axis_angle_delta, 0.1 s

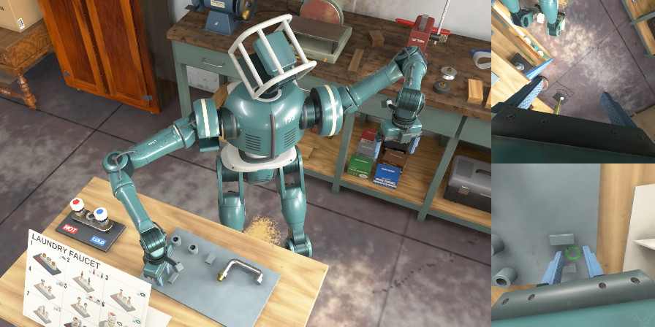R 443 -421 20, -1 0 -100, 87 -49 -1, 37. L 310 354 325, 0 0 -100, 0 100 0, 110. Base. Camera 1277 -284 1384, -68 12 -72, 17 98 -1

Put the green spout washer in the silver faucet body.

right position: 0.0 0.0 -0.1; rotation: 0.66 0.75 0.05 0.1; gripper: 0.0
left position: 0.0 0.0 0.0
base: 0.0 0.0 0.0
